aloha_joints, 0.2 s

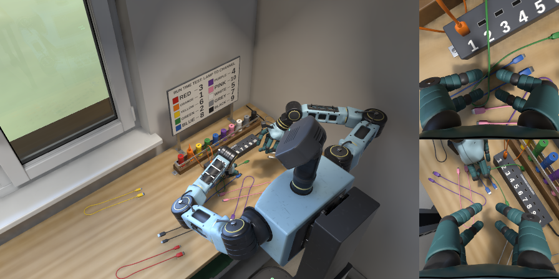R joints 84 89 -83 131 100 -62 70, 408 -234 177, 25 43 -86, 86 -51 0, 21, tips 19 -19 131, 19 19 131, -19 18 131, -19 -19 131. L joints 62 9 -79 87 48 -80 137, 490 -69 38, 30 -16 -94, -48 -88 0, 18, tips 19 17 110, 19 -17 109, -19 -17 109, -19 17 109. Torso joints 676. Base. Camera -286 624 1294, 56 -44 -70, -64 -77 -2
[1.083, 0.163, -1.384, 1.520, 0.833, -1.398, 2.383, 0.16, 0.019, 0.017, 0.110, 0.019, -0.017, 0.109, -0.019, -0.017, 0.109, -0.019, 0.017, 0.109, 1.466, 1.553, -1.450, 2.283, 1.752, -1.083, 1.221, 0.19, 0.019, -0.019, 0.131, 0.019, 0.019, 0.131, -0.019, 0.018, 0.131, -0.019, -0.019, 0.131, 0.676, 0.000, 0.000, 0.000]

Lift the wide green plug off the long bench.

[1.064, 0.150, -1.396, 1.476, 0.817, -1.363, 2.367, 0.15, 0.019, 0.017, 0.110, 0.019, -0.017, 0.109, -0.019, -0.017, 0.109, -0.019, 0.017, 0.109, 1.466, 1.552, -1.450, 2.282, 1.752, -1.084, 1.221, 0.19, 0.019, -0.019, 0.131, 0.019, 0.019, 0.131, -0.019, 0.019, 0.131, -0.019, -0.019, 0.131, 0.676, 0.000, 0.000, 0.000]
